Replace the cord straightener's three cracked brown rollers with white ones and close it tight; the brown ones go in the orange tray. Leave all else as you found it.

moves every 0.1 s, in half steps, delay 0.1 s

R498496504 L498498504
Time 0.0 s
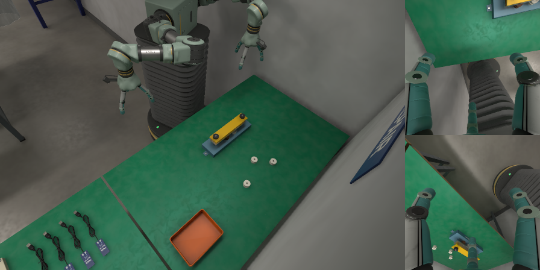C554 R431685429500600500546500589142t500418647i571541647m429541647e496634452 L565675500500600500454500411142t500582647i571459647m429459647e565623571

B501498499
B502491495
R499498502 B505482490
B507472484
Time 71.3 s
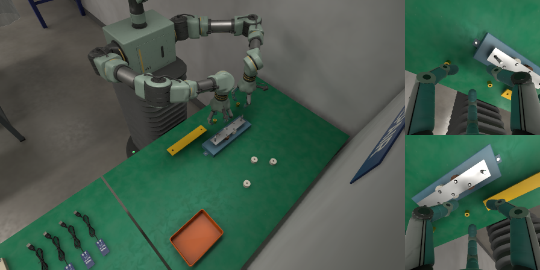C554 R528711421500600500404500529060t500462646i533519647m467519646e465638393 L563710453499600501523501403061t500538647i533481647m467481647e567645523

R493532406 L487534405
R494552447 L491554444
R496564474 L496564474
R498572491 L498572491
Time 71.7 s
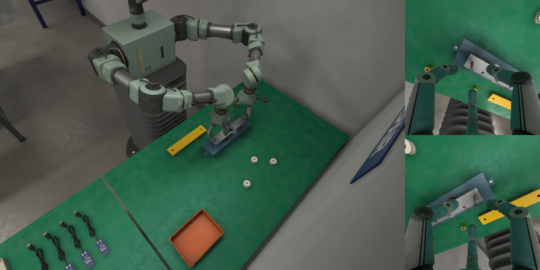C554 R528717409500600500404499529060t500462646i533519647m467519646e462642389 L562717441500600500523501403061t500538647i533481647m467481647e566649511

R497574497 L497574500
R497570500 L497570500
R497562500t500504500i496498500m504498500 L497562500t500495500i496502500m504502500
R496546501t500511500i491495500m509495500 L497544500t500494500i491505500m510506500
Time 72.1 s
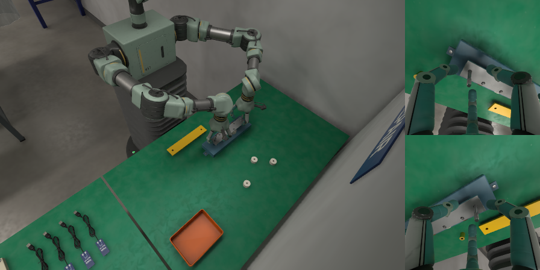C554 R528728409499600500404499529059t500463646i533519647m467519646e463649389 L562728441500600500523500403060t500537647i533481647m467481647e566656510

Rt500503500i495497499m505497499 Lt500494500i495503500
R496512501t500501500i498499500m502499500 L496512501t500494500i495503500m505503500
Rt500501500i498499500m502499500 Lt500497499i497502499m503502499
R497502500t500509498i492495498m509495498 L497502500t500492497i490506496m509506496
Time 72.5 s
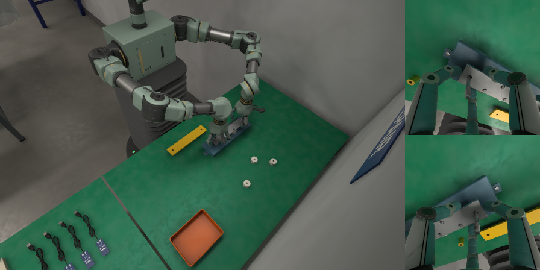C554 R528731409500600500404500529048t500467646i527516646m472517646e463652389 L562731441500600500523500403046t500532647i526485647m474484647e566658510

Rt500514496i485491494m516491494 Lt500487495i485509493m516510493
Rt500515495i483490493m518489493 Lt500485495i483510493m518512492
Ri484491493 Lm517512492
Rm516488493 Li485509494
hold
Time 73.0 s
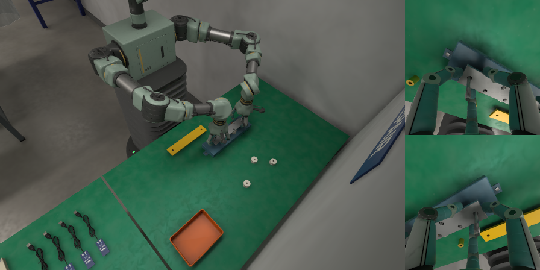C554 R528732409500600500404500529042t500470646i524514646m475517646e463652389 L562731441500600500523500403042t500530646i524486646m476484646e566658510

R498496501 L494496500m515513493
R498486501 L494486500
R497476503 L496476501
R497466503 L497466500
R497462503m514487493 L497462500
R497468503 L494468500
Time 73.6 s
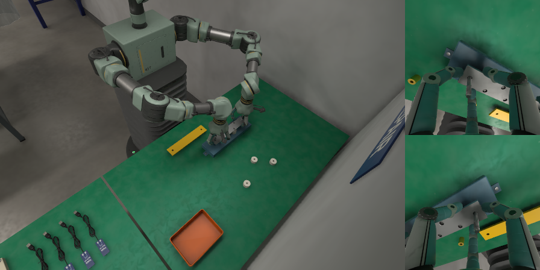C554 R528729409499600500404500529042t500470646i524514646m475517646e463650389 L562729441500600500523500403042t500530646i524486646m475484646e566656510

Li485508494m515514493
hold
hold
hold
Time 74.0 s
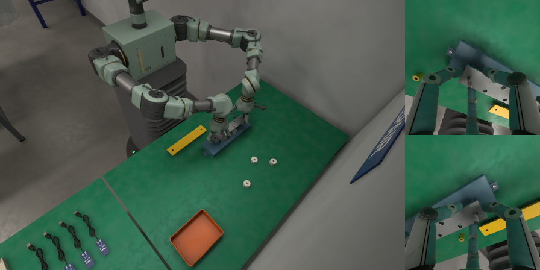C554 R528726409499600500404500529042t500470646i524514646m475516646e462648389 L562726441500600500523500403043t500530646i524486646m475484646e566655510

R498488501 L496488498
R498482501i485492494m514486493 L496482498m514515492
R498476501 L496476498
R498472501 L496472498
